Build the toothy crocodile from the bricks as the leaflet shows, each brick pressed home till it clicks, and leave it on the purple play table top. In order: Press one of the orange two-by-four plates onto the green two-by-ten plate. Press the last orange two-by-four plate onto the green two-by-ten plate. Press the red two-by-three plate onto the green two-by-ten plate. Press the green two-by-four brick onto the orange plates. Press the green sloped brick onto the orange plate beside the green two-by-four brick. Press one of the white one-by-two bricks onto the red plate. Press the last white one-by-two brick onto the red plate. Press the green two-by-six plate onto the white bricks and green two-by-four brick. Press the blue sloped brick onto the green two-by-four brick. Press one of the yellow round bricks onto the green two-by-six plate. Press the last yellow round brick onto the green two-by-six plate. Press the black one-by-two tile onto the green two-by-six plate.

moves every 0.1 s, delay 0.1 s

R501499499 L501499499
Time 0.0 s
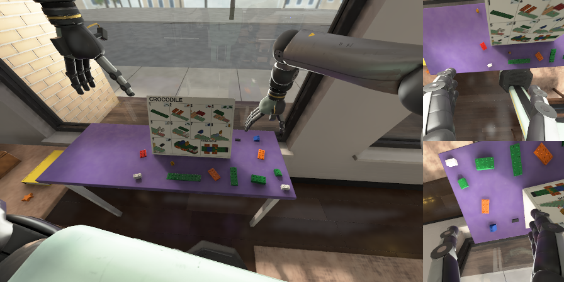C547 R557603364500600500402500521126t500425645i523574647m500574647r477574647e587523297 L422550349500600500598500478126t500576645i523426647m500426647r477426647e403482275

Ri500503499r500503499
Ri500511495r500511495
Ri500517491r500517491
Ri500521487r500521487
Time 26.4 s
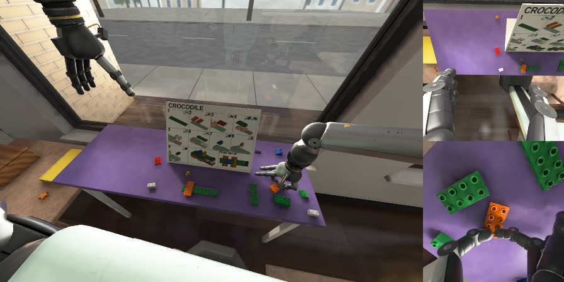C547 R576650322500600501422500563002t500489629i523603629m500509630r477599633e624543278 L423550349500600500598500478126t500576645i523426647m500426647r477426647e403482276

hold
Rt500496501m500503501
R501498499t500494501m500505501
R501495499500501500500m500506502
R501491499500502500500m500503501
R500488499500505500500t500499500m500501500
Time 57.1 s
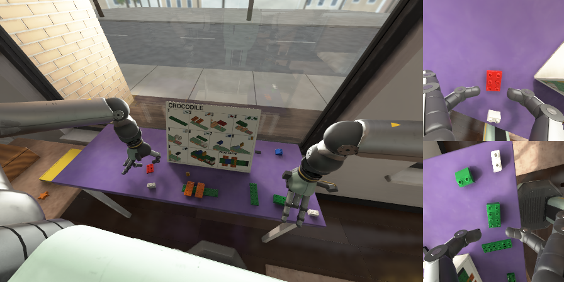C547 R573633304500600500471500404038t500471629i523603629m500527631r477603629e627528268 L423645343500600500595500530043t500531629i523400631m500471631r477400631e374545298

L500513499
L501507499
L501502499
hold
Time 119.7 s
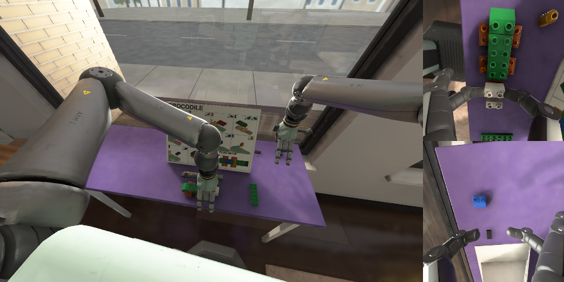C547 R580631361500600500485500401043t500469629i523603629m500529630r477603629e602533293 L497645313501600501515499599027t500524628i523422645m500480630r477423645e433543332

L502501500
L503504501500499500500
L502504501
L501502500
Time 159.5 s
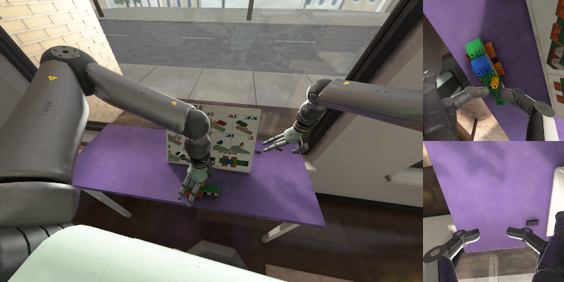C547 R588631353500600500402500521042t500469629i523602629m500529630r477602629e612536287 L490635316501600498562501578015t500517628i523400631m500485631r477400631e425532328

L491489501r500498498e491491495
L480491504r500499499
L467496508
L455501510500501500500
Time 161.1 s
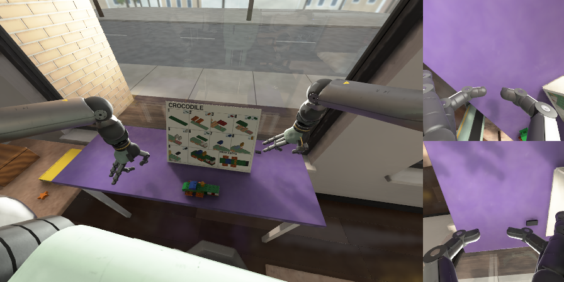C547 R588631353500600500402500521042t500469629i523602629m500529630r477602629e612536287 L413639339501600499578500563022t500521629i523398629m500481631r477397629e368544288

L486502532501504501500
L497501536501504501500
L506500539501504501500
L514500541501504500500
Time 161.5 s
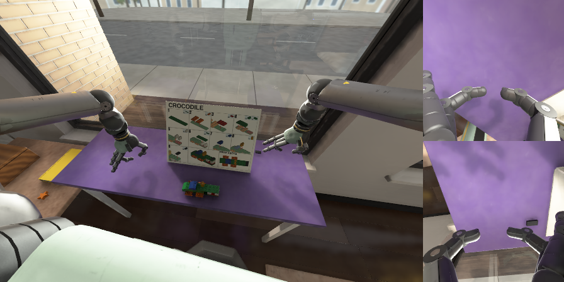C547 R588631353500600500402500521042t500469629i523602629m500529630r477602629e612536287 L409641356500600499582501557022t500521629i523398629m500481631r477397629e374542298

L521500544501505500500
L527499548501506500500
L531499551501506500500
L533499552501505500500
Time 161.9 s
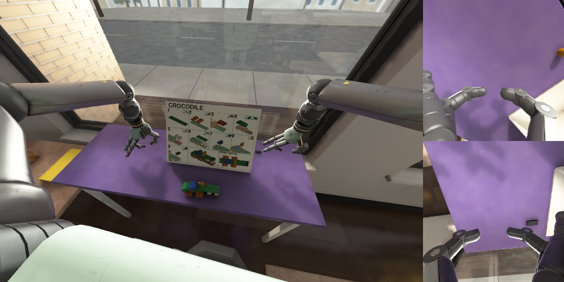C547 R588631353500600500402500521042t500469629i523602629m500529630r477602629e612536287 L420641377500600499586500550022t500521629i523398629m500481631r477397629e392540315

L532499551501504501500
L529499546
L523500538501501500500
L516502528
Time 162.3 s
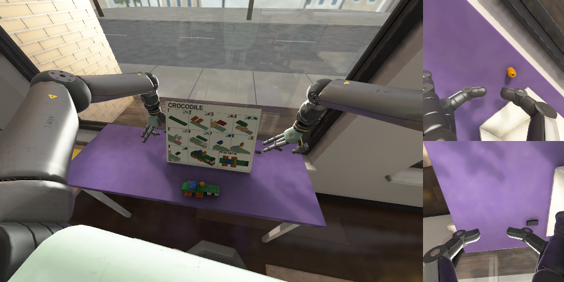C547 R588631353500600500402500521042t500469629i523602629m500529630r477602629e612535287 L432641398500600499588500547022t500521629i523398629m500481631r477397629e417544328

L511502518
L506501509
hold
hold
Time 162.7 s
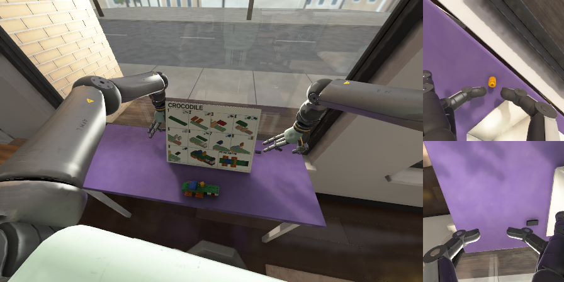C547 R588631353500600500402500521042t500469629i523602629m500529630r477602629e612535287 L435642403500600500588500547022t500521629i523398629m500481631r477397629e426548331

hold
hold
hold
L500499497
hold
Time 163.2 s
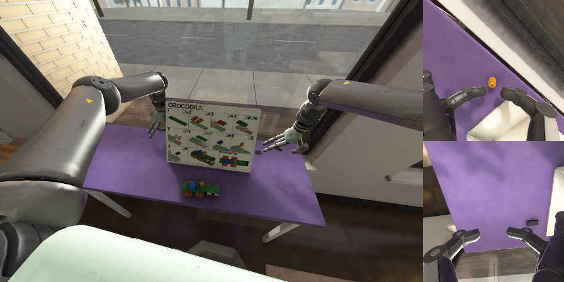C547 R588631353500600500402500521042t500469629i523602629m500529630r477602629e612535287 L435642403500600500589500547022t500521629i523398629m500481631r477397629e426547331

hold
hold
L499504496
L499510494
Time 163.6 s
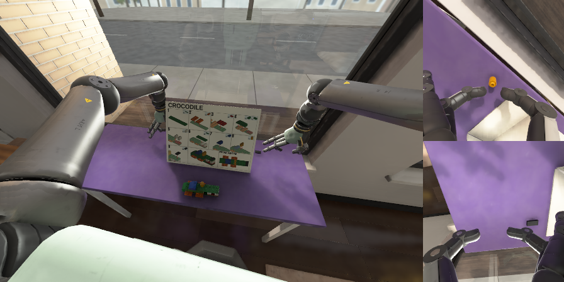C547 R588631353500600500402500521042t500469629i523602629m500529630r477602629e612535287 L435643403500600500589500547022t500521629i523398629m500481631r477397629e425548331

L499513495
L500511497499500500500t500498500m500502500e511516503
L500506498t500495500m500505500
hold
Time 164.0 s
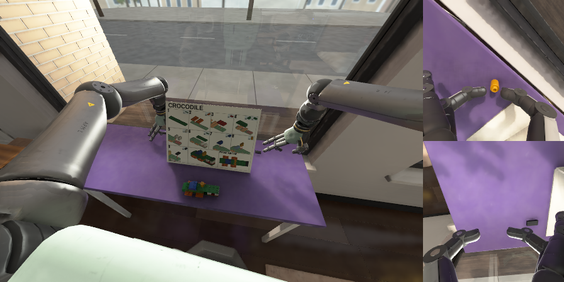C547 R588631353500600500402500521042t500469629i523602629m500529630r477602629e612536287 L435648402500600499588500547019t500519629i523398629m500483631r477397629e426552331

Lt500496500m500505500
Lt500496500m500505500
L500499498m500505500
Lt500501500m500501500
Lt500500498i500501501m500503498r500501501
Lt500498497i500505504m500505496r500506505
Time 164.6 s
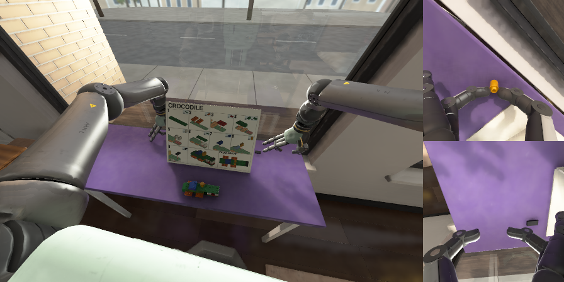C547 R588631353500600500402500521042t500469629i523602629m500529630r477602629e612536287 L435648402500600499588500547011t500516630i523398629m500487631r477397629e426552331

L500497498i500506505m500505497
L500494498t500497499i500506505m500505498r500506505
L500490498t500496499i500506505r500506505
L500488498t500496498i500506505m500506497r500506505
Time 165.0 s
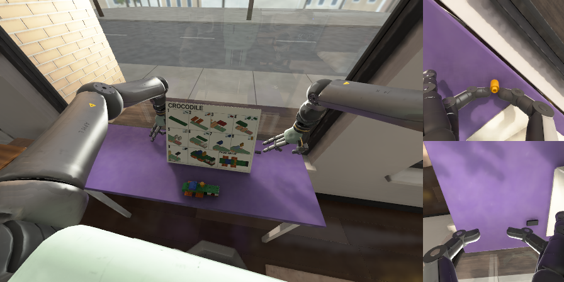C547 R588631353500600500402500521042t500469629i523602629m500529630r477602629e612536287 L435647402500600499588500547010t500516629i523403634m500489630r477403634e426551331

L500487499t500495498i500507505m500507497r500507505
L500487498t500497498i500504503m500504498r500505503
L500492498t500497499i500500499m500504499r500501500
Li500499499r500501500
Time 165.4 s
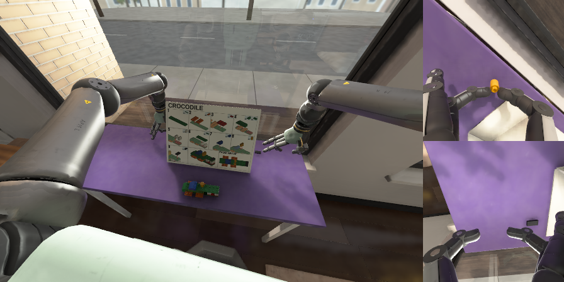C547 R588631353500600500402500521042t500469629i523602629m500529630r477602629e612536287 L435642402500600499588500547009t500516629i523410639m500488630r477411639e425548331

Li500498499m500504498r500502501
Lt500498499i500502501
L500497497
L500488497i500500499m500503498r500499500
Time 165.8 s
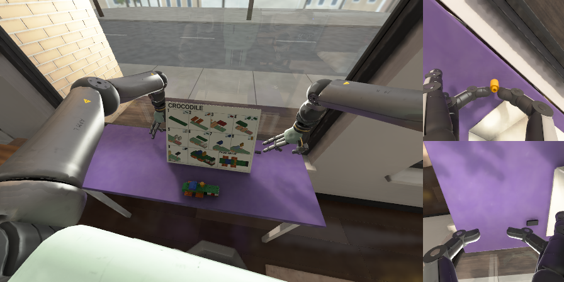C547 R588631353500600500402500521042t500469629i523602629m500529630r477602629e612536287 L435642402500600499588500547009t500515629i523410639m500488631r477412640e425548331

L499478497i500500499r500498499
L495473490i500499499
L490474481r500499499
L483478470500501500500
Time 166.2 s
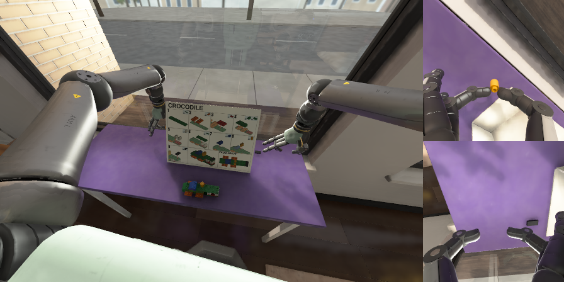C547 R588631353500600500402500521042t500469629i523602629m500529630r477602629e612536287 L433633399500600500588500547009t500515629i523410638m500488631r477410639e417540328

L477483459
L472490451499501500500
L469494447499502500500
L469496446499503500500m500504498
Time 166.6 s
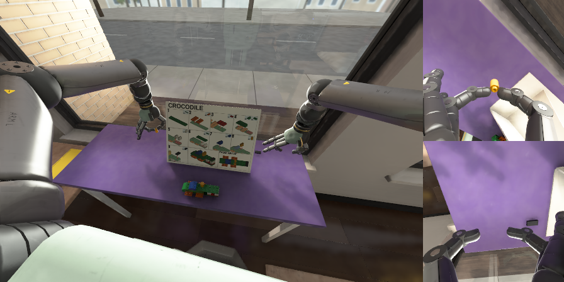C547 R588631353500600500402500521042t500469629i523602629m500529630r477602629e612536287 L423627381500600500589501545009t500515629i523410638m500488631r477410639e392536314

L470498446499503500500t500497499i500501501m500505498r500502501
L474499448499503500500t500497498i500503502r500503502
L480499451499503500500t500496498i500504503m500506497r500505503
L488499454498502500500i500505503r500505503e476507469
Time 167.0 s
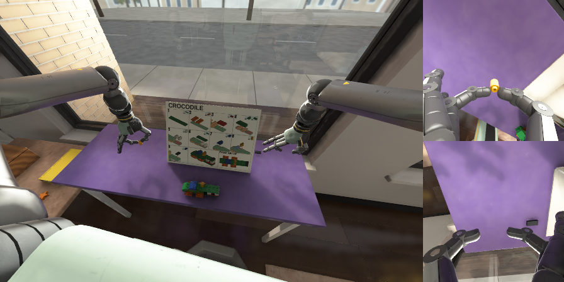C547 R588631353500600500402500521042t500469629i523602629m500529630r477602629e612536287 L411627359500600500591500541009t500516629i523411639m500489631r477412640e373540296

L497499457498502500500i500505503r500505502e482503474
L507498461499502500500r500503502e489499481
L516498465499502500500t500497499i500501501m500504498r500501500e493498488
L526499469499502500500i500497498r500497498e500494498
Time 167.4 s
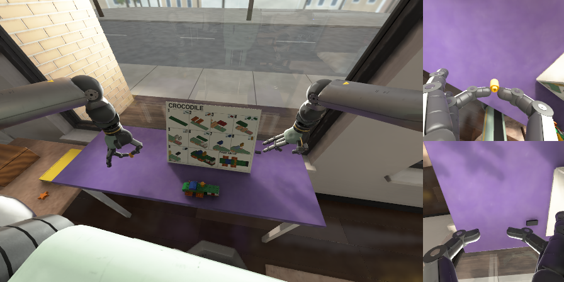C547 R588631353500600500402500521042t500469629i523602629m500529630r477602629e612536287 L411627341500600499593501538009t500515629i523416642m500489631r477417642e367541286

L535500473499502500500i500495497r500495497
L545499477499502500500i500495497r500494497
L553499479499503500500
L557499480499503500500
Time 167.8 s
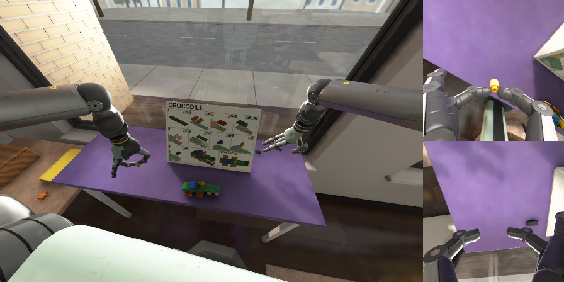C547 R588631353500600500402500521042t500469629i523602629m500529630r477602629e612536287 L427626330499600498594502535009t500515630i523412640m500489631r477411639e372536293

L560499480499503499500e537477539
L561499480499503499500t500497498e544478540
L560499481499503499500i500501501m500505497r500501501e549482539
L561500480499503499500t500496498i500503502m500506497r500503502e555485538
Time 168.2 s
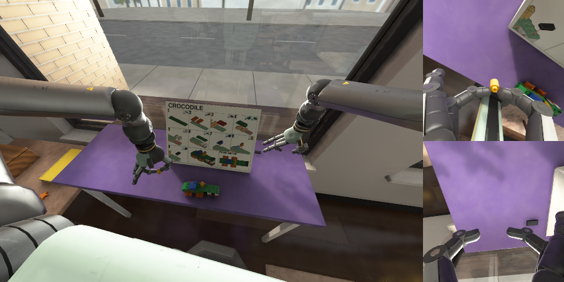C547 R588631353500600500402500521042t500469629i523602629m500529630r477602629e612536287 L452627322498600497595502531009t500515630i523411639m500489631r477410639e391526310

L561501481i500504502r500504502e558489534
L558503481500502499500e559496530
L553505483i500503501r500503501e556499524
L542509486i500503501r500503502e547503518
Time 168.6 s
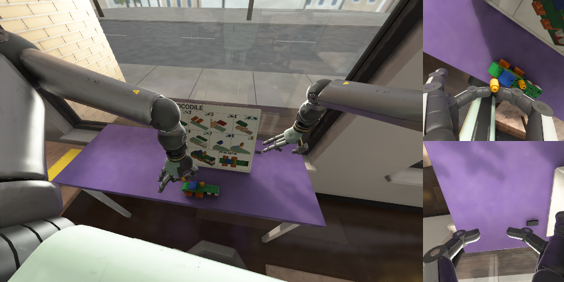C547 R588631353500600500402500521042t500469629i523602629m500529630r477602629e612536287 L477628314498600497596503527009t500515630i523415641m500489631r477415641e416523323

L531513489t500497498i500502501m500505497r500502501e537507513
L516515494i500499500m500505498r500499500
L506515497i500496498m500504498r500497498
L501509500i500495497r500495497
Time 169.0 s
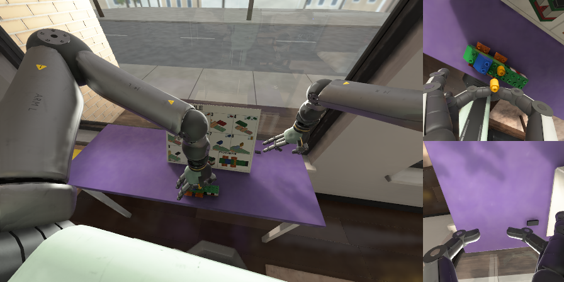C547 R588631353500600500402500521042t500469629i523602629m500529630r477602629e611536287 L489634311498600496596502527009t500515630i523416642m500489631r477416642e428527328

Li500495497r500495497
hold
L499499499
hold
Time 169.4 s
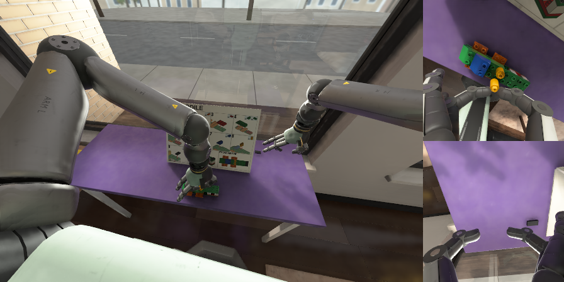C547 R588631353500600500402500521042t500469629i523602629m500529630r477602629e612536287 L489635311499600496596502527009t500515630i523411639m500488631r477410639e428527328

hold
hold
L499500500
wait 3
L501502502499501499500
L501504503499501498500
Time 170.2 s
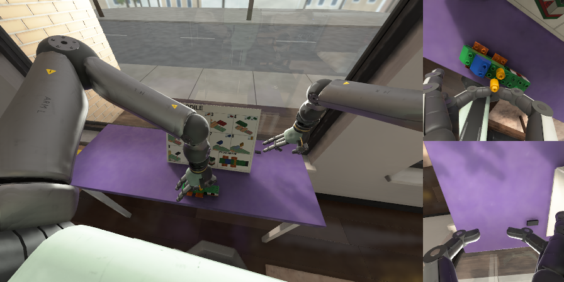C547 R588631353500600500402500521042t500469629i523602629m500529630r477602629e612536287 L489636311500600496596502527009t500515630i523411639m500488631r477410639e427528328

L500504502
L500503500500500499500
L500503499
L500502499
